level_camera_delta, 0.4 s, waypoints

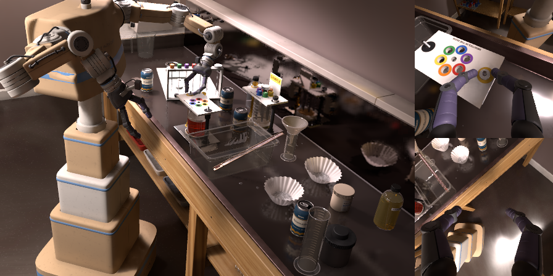R -154 689 1244, 57 82 2, -23 18 -96, 84, tips 0 -51 146, 0 50 146. L -15 869 1908, -39 64 -66, -86 0 51, 25, tips 0 22 147, 0 -20 147. Base. Camera 1059, 3 50 86, 100 -7 0

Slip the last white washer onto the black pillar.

R500500500500500500501t500500500i500500500 L499497500500500500510t500504500i500494500 B500500500
